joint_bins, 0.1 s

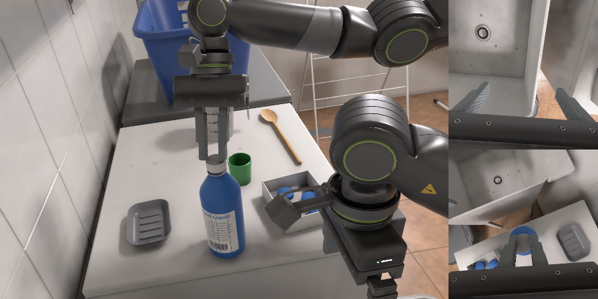R joints 75 23 28 41 -97 -72, 752 -249 218, 12 39 -91, 95 -30 0, 21. L joints 61 -17 58 -2 -116 26, 613 -33 140, 0 0 -100, 0 -100 0, 110. Torso joints 754. Camera 765 233 537, -5 -83 -55, -99 13 -10

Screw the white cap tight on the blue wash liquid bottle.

117 127 149 124 131 162 48 129 128 126 129 129 128 255 128
